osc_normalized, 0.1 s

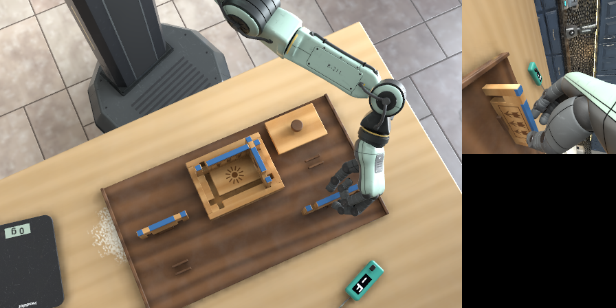R 796 -60 87, -25 -62 -74, 93 -38 0, 22, tips 19 35 149, 31 75 151, 8 77 150, -14 49 79. Base. Camera 783 -400 1315, -18 19 -96, 72 69 0

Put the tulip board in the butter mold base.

[-0.001, 0.001, -0.034, 0.000, 0.000, 0.000, 0.81, 0.000, 0.008, 0.000, 0.000, -0.016, 0.000, 0.000, -0.012, 0.000, 0.000, 0.000, 0.000, 0.000, 0.000, 0.000]
